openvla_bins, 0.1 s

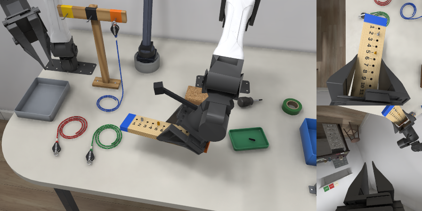R -263 -99 697, 50 85 -18, 86 -46 21, 16. L 16 65 788, -51 55 66, 36 -56 75, 60. Camera 767, 0 -67 -74

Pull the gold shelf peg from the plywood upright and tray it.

144 118 131 122 115 130 55 114 119 125 129 127 132 169
